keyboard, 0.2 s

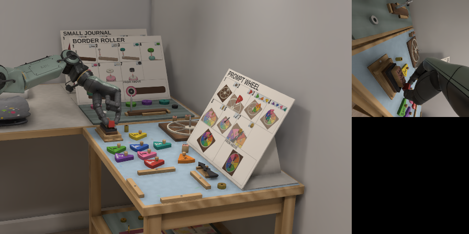R -206 621 1979, 24 75 -61, 93 0 37, 6, tips 19 38 148, 21 73 150, 8 54 76, -13 51 68. Base. Camera 690, 1 29 96, 100 -4 0

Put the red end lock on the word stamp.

> f1 w1 x6
